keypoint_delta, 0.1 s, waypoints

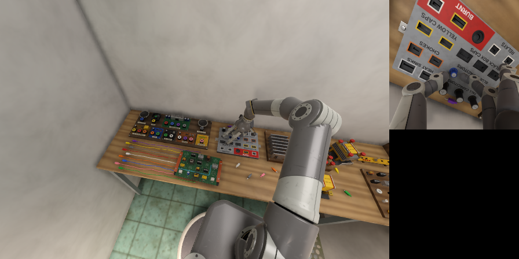R 315 877 595, -4 100 -1, -94 -4 -33, 24, tips 0 -24 175, 30 107 171, 0 23 178, -30 113 167. Base. Head 26 53. Camera 930, 0 80 59, 100 0 0

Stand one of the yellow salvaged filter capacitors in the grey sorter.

R493467497507500502497501499t500496500i500514489m500503500r500509493 B500500500 E499500
